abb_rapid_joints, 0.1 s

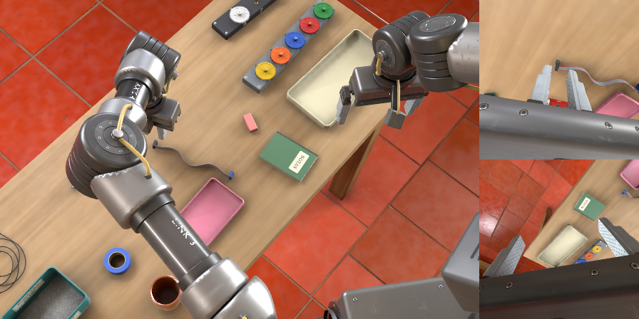R joints 147 -9 -131 98 -30 49 -157, 457 20 314, 0 0 -100, 0 100 0, 110. L joints 101 37 -123 71 -67 17 97, 603 407 63, -1 0 -100, -47 -88 1, 24. Torso joints 677. Camera -38 358 1314, 40 -9 -91, -15 -99 2
T_ROB_R: MoveAbsJ [146.8,-9.0,-130.8,97.8,-30.3,49.2,-157.0], vmax, fine, tool0;
T_ROB_R: g_MoveTo 110.0;
T_ROB_L: MoveAbsJ [100.6,36.9,-123.3,71.3,-67.1,16.8,97.2], vmax, fine, tool0;
T_ROB_L: g_MoveTo 23.6;
Set_torso [677.4];

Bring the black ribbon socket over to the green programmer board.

T_ROB_L: MoveAbsJ [100.5,37.0,-123.3,71.3,-67.0,16.6,97.2], vmax, fine, tool0;
